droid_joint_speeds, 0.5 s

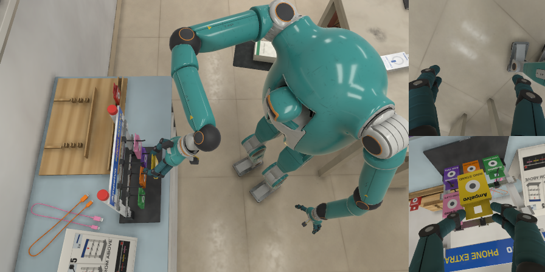R joints 101 34 -79 90 53 -98 25, 593 -79 1045, 61 -34 -71, 60 79 13, 45, tips 0 -28 146, 12 32 147, -12 36 147. L joints 4 30 -69 40 -153 11 -42, 31 365 351, 0 0 -100, 2 -100 0, 126, tips 0 75 145, 12 -74 147, -12 -74 147. Torso joints 480. Base. Camera 629 243 1916, -23 -33 -92, -85 53 3

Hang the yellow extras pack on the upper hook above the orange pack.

[0.00, -0.01, 0.00, -0.06, -0.01, 0.03, -0.04, 0.76, 0.000, 0.000, 0.000, 0.000, 0.000, 0.000, 0.000, 0.000, 0.000, 0.00, 0.00, -0.01, -0.01, 0.01, -0.01, 0.00, 0.00, 0.000, 0.000, 0.000, 0.000, 0.000, 0.000, 0.000, 0.000, 0.000, 0.000, 0.000, 0.000, 0.000]
